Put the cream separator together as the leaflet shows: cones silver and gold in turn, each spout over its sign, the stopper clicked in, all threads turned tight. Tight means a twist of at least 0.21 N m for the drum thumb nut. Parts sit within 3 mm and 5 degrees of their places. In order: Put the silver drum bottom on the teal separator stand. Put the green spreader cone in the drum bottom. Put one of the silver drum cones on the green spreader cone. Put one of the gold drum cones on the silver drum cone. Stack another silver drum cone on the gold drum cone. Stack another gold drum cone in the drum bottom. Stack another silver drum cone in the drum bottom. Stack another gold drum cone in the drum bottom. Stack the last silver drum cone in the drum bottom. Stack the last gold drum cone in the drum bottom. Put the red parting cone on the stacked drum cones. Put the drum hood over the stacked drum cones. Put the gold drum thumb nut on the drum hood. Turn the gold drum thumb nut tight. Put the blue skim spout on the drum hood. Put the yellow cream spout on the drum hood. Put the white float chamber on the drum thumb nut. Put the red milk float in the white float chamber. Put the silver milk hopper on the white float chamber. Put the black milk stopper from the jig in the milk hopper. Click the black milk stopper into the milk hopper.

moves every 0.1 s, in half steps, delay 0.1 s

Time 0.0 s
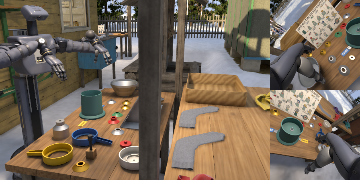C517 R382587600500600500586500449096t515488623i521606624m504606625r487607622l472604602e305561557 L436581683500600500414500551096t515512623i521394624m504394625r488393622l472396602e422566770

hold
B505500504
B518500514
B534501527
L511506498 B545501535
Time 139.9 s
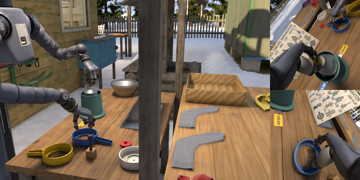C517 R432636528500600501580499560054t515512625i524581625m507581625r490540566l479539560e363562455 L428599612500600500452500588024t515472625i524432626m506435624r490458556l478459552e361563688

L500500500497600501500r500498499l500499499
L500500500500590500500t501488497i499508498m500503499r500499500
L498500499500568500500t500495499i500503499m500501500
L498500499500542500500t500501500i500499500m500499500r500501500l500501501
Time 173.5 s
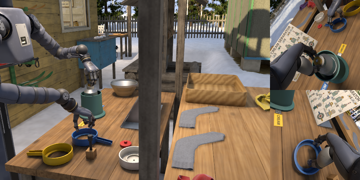C517 R432636528500600501580499560054t515512625i524581625m507581625r490540566l479539560e363562455 L428600612500600500449500586024t515471624i524431625m506435625r490459561l479460555e362561689

L498500499500598500500l500500498
L498500499500584500500t500492498i500505499m500503499
L497500501499560502500t500498500i500502500m500501500r500500501l500500501
L497500501499534502500t500501500i500499500m500499500
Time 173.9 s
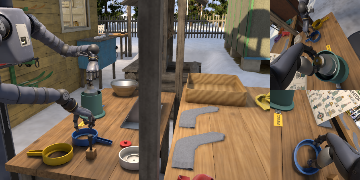C517 R433636528500600501580499560054t515512625i524581625m507581625r490540566l479539560e363562455 L428600612500600499510501600025t515472624i524430626m506434625r490460559l479460553e373559686

L497500501500504500500t500502500i500498500m500498500
L497500501500478500500t500503500i500496500m500496500
L497500501500448500500t500505500i500495500m500495500r500500501
L499500502501424498500t501506500i500497500m500494500r500500502l500500502
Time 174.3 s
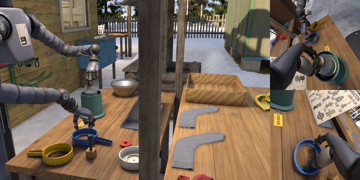C517 R432636528500600501580499560054t515512625i524581625m507581625r490540566l479539560e363562455 L428600612499600500485500599034t515476624i524425626m506429625r490460561l479460554e370559687

L498500499501408498500i500500499r500500504l500500503e438524513
L498498499500398500500t500495500i500506500m500504500r500500505l500501505e435546489
L498498499500390500500t500494500i500505500m500504500
L501498498500390500500i500504500m500505500
